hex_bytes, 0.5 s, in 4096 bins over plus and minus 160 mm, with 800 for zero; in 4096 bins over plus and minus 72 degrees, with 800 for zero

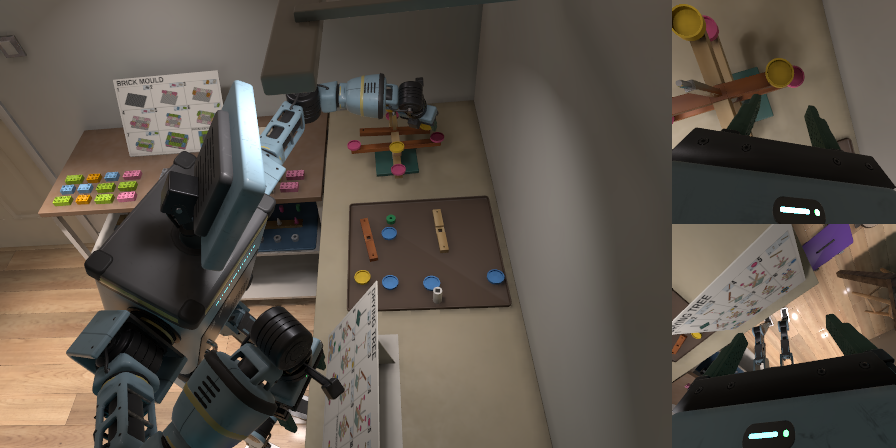R -164 871 367, 0 100 0, -40 0 -92, 110. L 153 1070 1332, 23 86 45, 87 2 -49, 62. Base. Camera 1274, -9 75 66, 99 12 0

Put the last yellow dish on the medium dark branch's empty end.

80080080080080080000055B8C76976D27FEA036F3800800800
